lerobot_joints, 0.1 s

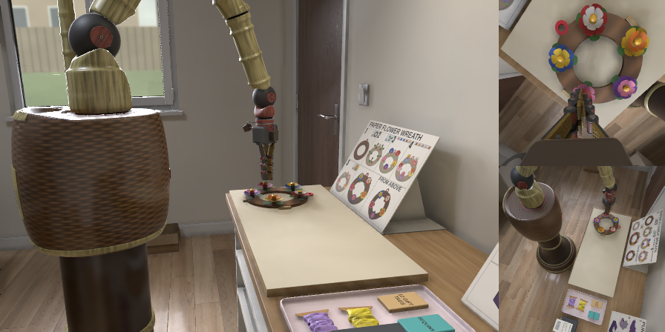R joints -11 34 43 81 0 21 72, 575 109 83, 0 0 -100, -87 -50 0, 0. Torso joints 406. Base. Camera -34 -1180 445, 38 90 -22, 92 -39 -2
{"j1.pos": -11.3, "j2.pos": 34.4, "j3.pos": 42.7, "j4.pos": 81.0, "j5.pos": -0.5, "j6.pos": 21.4, "j7.pos": 71.8, "grip.pos": 0, "t1.pos": 406.1, "forward.pos": 0.0, "left.pos": 0.0, "turn_left.pos": 0.0}

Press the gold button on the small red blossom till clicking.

{"j1.pos": -11.4, "j2.pos": 29.3, "j3.pos": 42.2, "j4.pos": 84.6, "j5.pos": -0.5, "j6.pos": 23.4, "j7.pos": 71.9, "grip.pos": 30, "t1.pos": 406.3, "forward.pos": -0.1, "left.pos": -0.2, "turn_left.pos": 0.0}
